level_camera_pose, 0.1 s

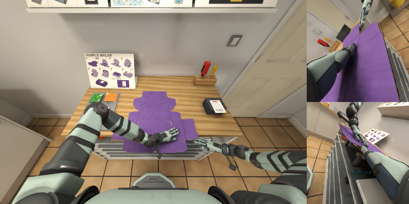R 310 708 185, -45 89 -6, -72 -32 61, 24, tips 46 87 63, 22 119 83, 4 128 86, -15 122 82. L 99 707 255, 19 97 12, -82 23 -52, 30, tips 46 -87 62, 23 -125 76, 4 -135 78, -15 -126 76. Base. Head 0 50. Camera 1522, 0 77 64, 100 0 0
R577677296455589494428468561024t500500500i500500500m500500500r500500500 L525677314519597512418523448030t500500500i500500500m500500500r500500500 B500500500 E500500

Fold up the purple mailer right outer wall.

R577671298465594502422470555024i500501498m501500499 L524679314515598510417518448014i500504505m499509511r500505507 E501500
